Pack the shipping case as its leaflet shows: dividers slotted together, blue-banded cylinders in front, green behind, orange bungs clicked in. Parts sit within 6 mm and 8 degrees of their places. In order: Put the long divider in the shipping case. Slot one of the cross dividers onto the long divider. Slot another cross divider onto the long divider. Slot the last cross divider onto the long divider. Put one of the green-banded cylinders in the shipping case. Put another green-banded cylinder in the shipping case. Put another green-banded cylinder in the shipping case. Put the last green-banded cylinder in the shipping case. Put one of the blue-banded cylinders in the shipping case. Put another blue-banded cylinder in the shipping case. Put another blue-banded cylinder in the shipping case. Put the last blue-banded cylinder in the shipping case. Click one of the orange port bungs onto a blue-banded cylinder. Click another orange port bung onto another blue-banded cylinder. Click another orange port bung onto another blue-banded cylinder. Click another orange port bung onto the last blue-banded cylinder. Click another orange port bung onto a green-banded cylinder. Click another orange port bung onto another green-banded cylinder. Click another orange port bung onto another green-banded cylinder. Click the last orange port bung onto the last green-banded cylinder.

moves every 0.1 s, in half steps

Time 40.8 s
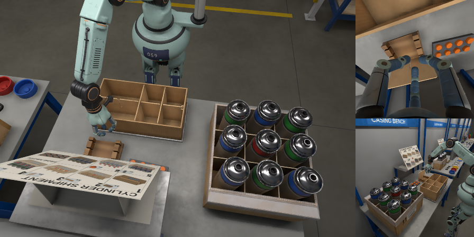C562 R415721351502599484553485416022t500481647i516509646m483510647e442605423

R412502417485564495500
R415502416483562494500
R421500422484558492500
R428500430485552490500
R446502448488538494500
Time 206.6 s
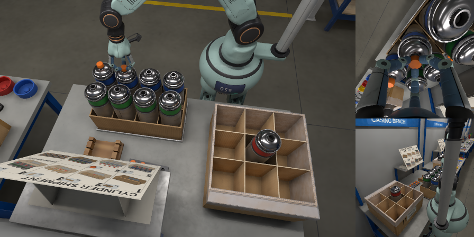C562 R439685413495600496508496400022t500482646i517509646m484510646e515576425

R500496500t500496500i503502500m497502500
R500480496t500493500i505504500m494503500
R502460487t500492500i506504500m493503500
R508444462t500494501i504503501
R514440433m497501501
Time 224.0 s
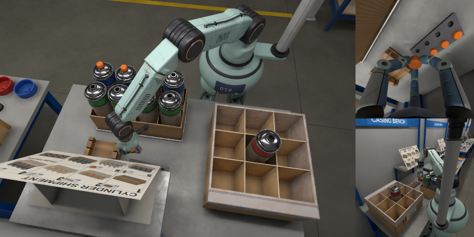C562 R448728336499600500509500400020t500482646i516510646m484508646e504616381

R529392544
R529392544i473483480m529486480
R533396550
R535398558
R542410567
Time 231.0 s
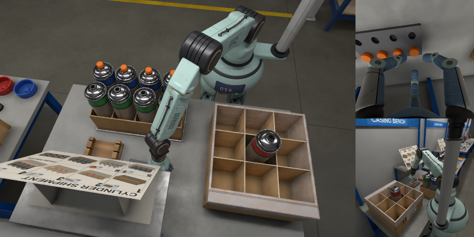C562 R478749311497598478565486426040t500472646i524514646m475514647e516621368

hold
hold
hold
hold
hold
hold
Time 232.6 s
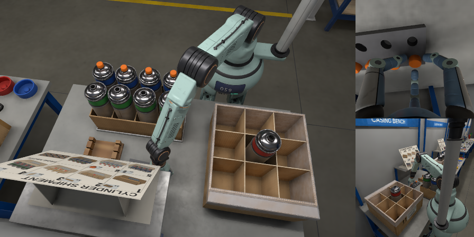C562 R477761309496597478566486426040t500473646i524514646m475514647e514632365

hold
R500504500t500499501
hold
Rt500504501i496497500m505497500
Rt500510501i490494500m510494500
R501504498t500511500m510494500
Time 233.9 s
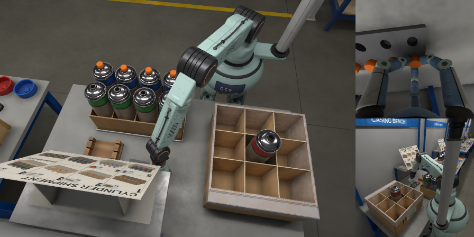C562 R477761309496597477566485426022t500482646i517510646m484509646e514633365

hold
R500488500
R500474500
R500460500
R499450502
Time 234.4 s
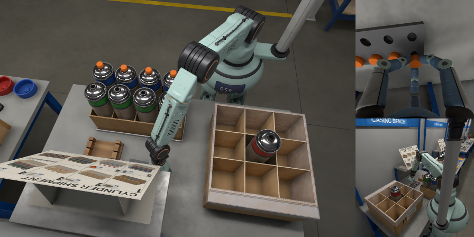C562 R477755309497597477566485427022t500482646i517509646m484509646e515628366

R490432511
R479416523500502500500
R464408540
R453402552502502501500
R448400559503504499500
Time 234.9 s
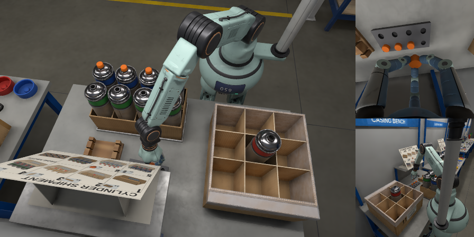C562 R470733317496597477565485426022t500482646i517509646m484509646e514610375

R448402559
R445404560500502500500
R443404563500502500500
R441408567503504499500
R439414568
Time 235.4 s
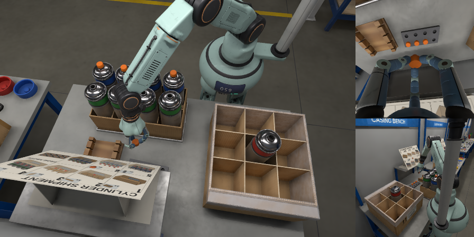C562 R454705336495597478563485423022t500482646i517509646m484509646e513594390

R437420571500502500500
R433424574500502500500
R431426577502504501500
R431430579
R430440581501502498500i487493493m512494494
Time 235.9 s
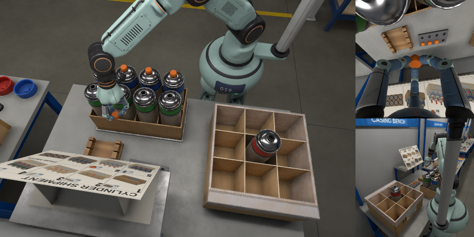C562 R435684356495597478561486422022t500482646i517509646m484509646e510588404

R423448584501504498500
R419460589
R420472592500502500500
R423484589500504500500
R429494583
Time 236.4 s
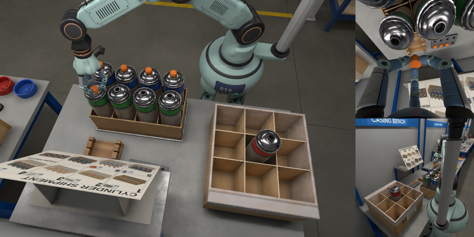C562 R416676378495597478559485420022t500482646i517509646m484509646e500593415

R443498563
R461500541501502503500
R480500521
hold
hold
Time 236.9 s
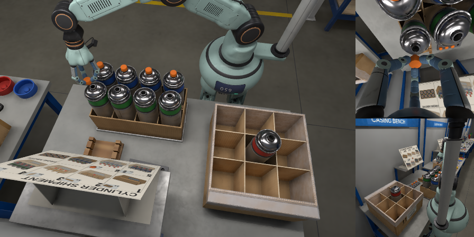C562 R407676388494597478558486420022t500482646i517509646m484509646e494598419

hold
hold
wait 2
R504514502503500499500
R507526504505500498500
R505526503
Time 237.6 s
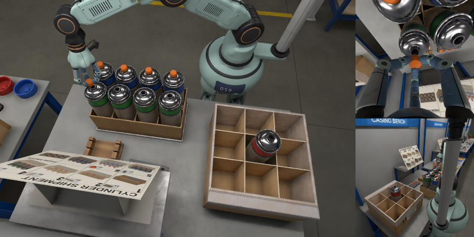C562 R408679388494598480558487419022t500482646i517509646m484509646e494599419

R504520502
R501518503i488492493
R499514502
R500508500
hold
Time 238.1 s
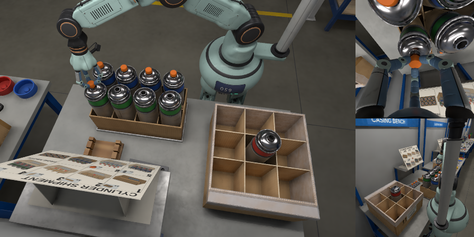C562 R408683389494598480558487419022t500482646i518509646m484509646e494599419

hold
Rt500507497i491494496m508495496
Rt500502499i497498499m503498499
R500500500t500499500i501501500m499501500
Rt500497500i503502500m497502500
R500498500t500495500i504502500m496503500
R501496498t500493500i505503500m494503500
R500490500t500495500i503502500m496502500
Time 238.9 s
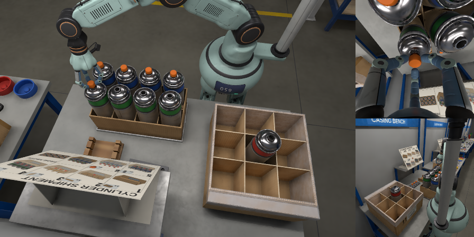C562 R408682389494598481558487419034t500475646i522512646m479512646e494599418

R500484500
R500478500
R500476500
R500484500i500501501
hold
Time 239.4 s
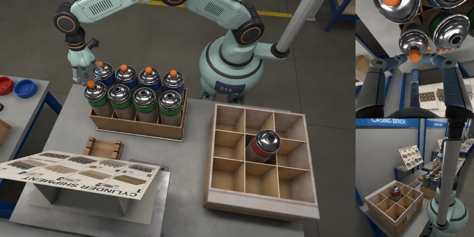C562 R408677389494598481558487419037t500474646i523513646m478513646e495598419

hold
hold
R500500500505500498500t500511501i490494500m509495501
R501500498508500497500i489494500
R499502497511500497500t500512500i489494499m510494500
R499502497511500497500t500505498i494496497m506497497
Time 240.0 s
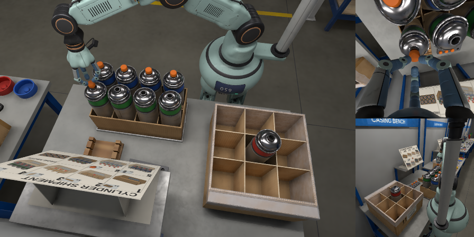C562 R408677389496599484557490419020t500483647i516509647m484509647e494600417

R499500497510500498500t500511494i486492492m514492492
R499500497510500498500t500503498i496498498m504498498
R501502498511500497500t500508497i491495496m509495496
R501502498509500496500t500511495i487493492m513492492
R499500497508500497500t500513493i484491489m516491489
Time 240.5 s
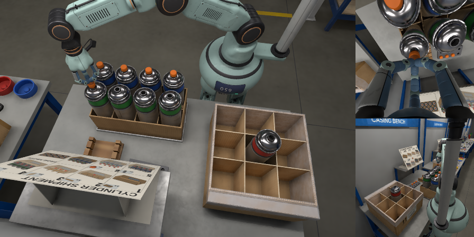C562 R408677388499600495557496418000t500492643i506503643m494503643e492604414

R499502497510500498500t500494503i505503503m495503503
R501510498508500497500t500499501i499500500m501500500
R500516500t500504498i493496496m507496496
R498518499t500507497i491495495m509495495
R500520500t500496502i504503503m496503503
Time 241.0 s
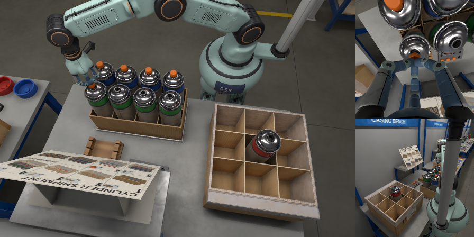C562 R408680388500600500557500418000t500492644i506503643m494503643e490607413

R503522499
R501524498
R500522500t500495503i504503503m496503503
Rt500494503i505503503m495503503
R500508500t500493504
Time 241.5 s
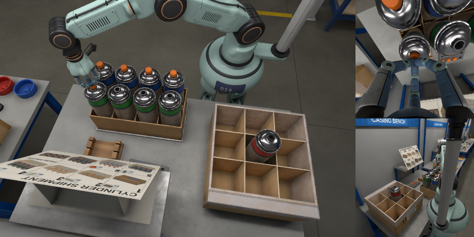C562 R408682388500600500557500418001t500491644i507504645m493504645e490607412

R500500500i506504504m494504504
Rt500492504i506504504m494504504
Ri505503503m495503503
R500504500t500495502
Rt500501499i504502501
Rt500499498i509504501m491505501
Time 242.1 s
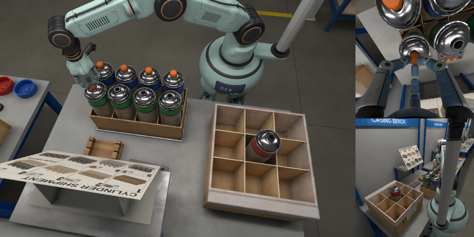C562 R408681388500600500557500418012t500483649i511507647m489507647e490607412

R500504500t500489498i520510500m480511500
R501500498i521511499m479511499
R507482490i509505499m491505499
R518466478i500500499m500500499
R539460450497498501500i495498500m504498500
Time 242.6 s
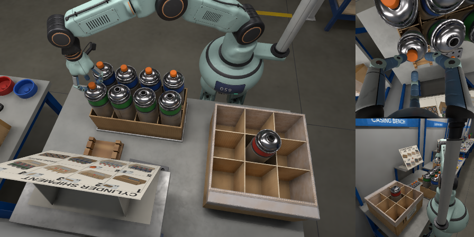C562 R410678386500600500557500418045t500473647i528516647m472516647e492605412

R556466425496496500500
R570482410496496500500
R574502403495496502500
R573530405493498501500
R567556413493498501500
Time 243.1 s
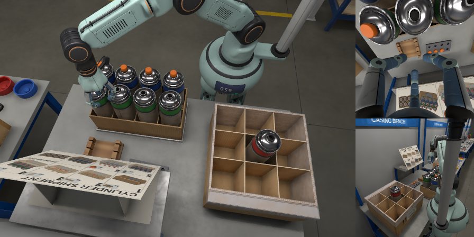C562 R428676362499600495560497420040t500472647i524514647m475514647e504594403

R561576421494496499500
R555588427496496500500
R552596432495498502500
R552598432493498501500
R551598434493496501500
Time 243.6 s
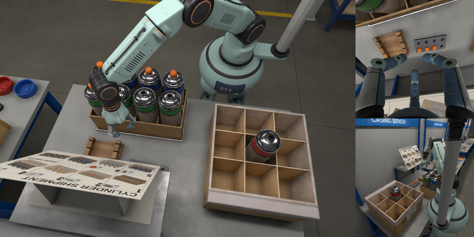C562 R443700342499600490562493422040t500472647i524514647m475514647e508598392

R550600438495496502500
R547600439495498502500
R548604441493498501500
R544602444493496501500
R544604444495496502500
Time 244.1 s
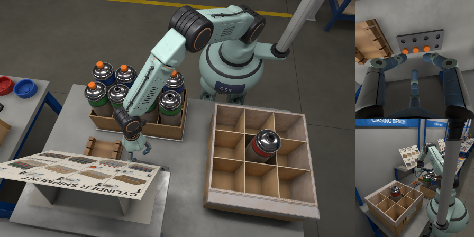C562 R457728326499599486564490424040t500472647i524514647m475514647e508612380

R541598447494498504500
R539592450493498501500
R528568463495498502500
R519548476
R511524488497500501500
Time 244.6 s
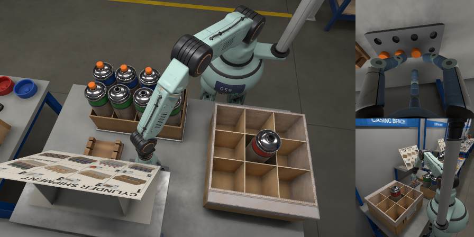C562 R465749314497598482566488426040t500472647i524514647m475514647e510627370

hold
hold
hold
hold
hold
hold
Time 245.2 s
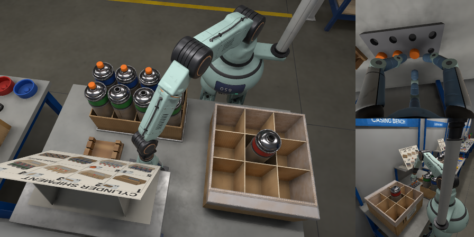C562 R466750314497598481566488426040t500472647i524514647m475514647e510627370

R498518495
R497534489
R497538489
R498532490
R499530493
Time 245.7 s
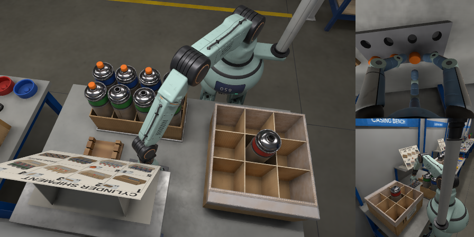C562 R465758312497598482566488426040t500472647i524514647m475514647e509635369

R500528496
R501516498
hold
hold
Rt500511501i490494500m511494500
hold
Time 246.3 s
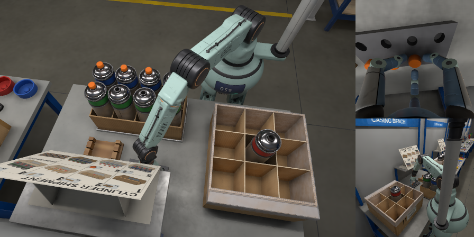C562 R465761311497598482566488426037t500474646i523513647m477513647e509638368

Rt500512500i489493500m511494500
Rt500503499i495497498m504497498
R501504498t500506496i490494494m508495495
Rt500510494i485491491m513492492
hold
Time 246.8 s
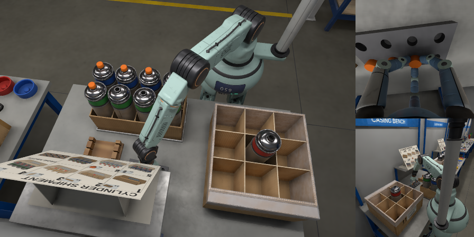C562 R465761311497598482566488426022t500481646i517510647m484509646e509638368

Rm512494493
hold
hold
R500488500
R500476500
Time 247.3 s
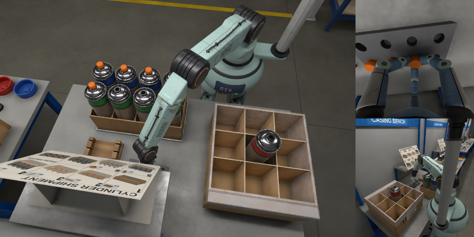C562 R465760311497598482566488426022t500482646i517510647m484509646e509638368

R498462499t500506497i491493495m508497497
R500454500t500508497i489493494m509496496
R496438507t500507497i491493495m508497497
R492422516
R485410533
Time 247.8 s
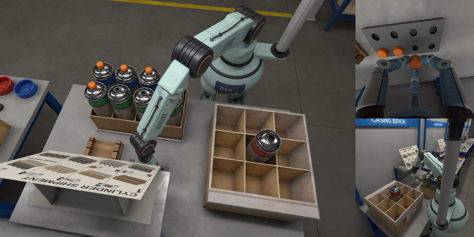C562 R464745313497598481566488426022t500481646i517510647m484509646e510625371

R478400547501502498500i490493495
R477396553501504498500t500509496i488492493m510495495
R475396557t500510496i487492493m511494495
R475396559502504501500t500510495i486491492
R474400561
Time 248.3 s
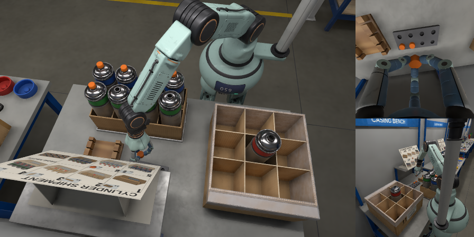C562 R458718327496598481564488424022t500482646i517510646m484509646e512602383

R471400566501504498500
R469406570501504498500
R467410573
R465410577503502499500
R464418580503504499500
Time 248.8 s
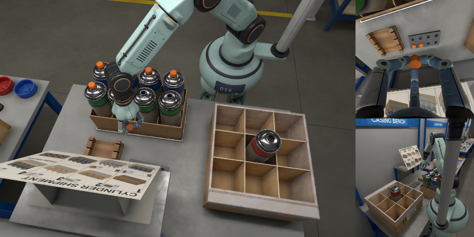C562 R450692346496598481562488422022t500482646i517510646m484509646e515587399

R461426586
R459436594500504500500
R459452598
R457470597501504498500
R458482591t500508497i489492494m510496496
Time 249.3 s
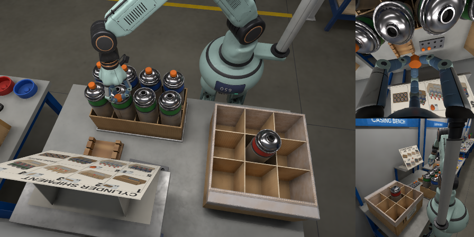C562 R439677371496598481559487420022t500482646i517510646m484509646e515580412

R468494571t500509496i488491493m511495495
R480500548502502501500t500507497i491493495m508497497
R490500524m507497497
hold
hold
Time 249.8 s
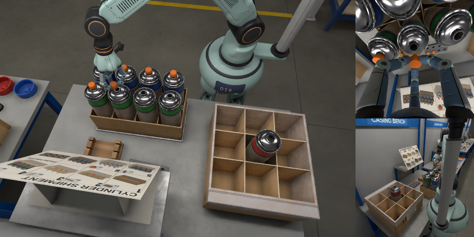C562 R434676383495598482558488419022t500481646i518510646m484509646e513580417

hold
hold
hold
hold
R503512508
R503524515503500499500
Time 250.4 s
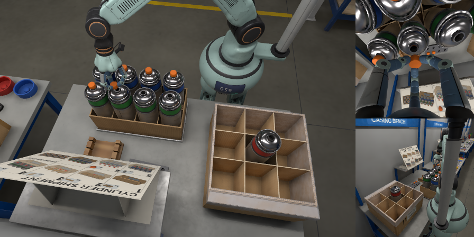C562 R434678384495598482558488419022t500481646i518510646m484509646e513580417

R503526515
R501520507
R501516503
R502516501
R500510500
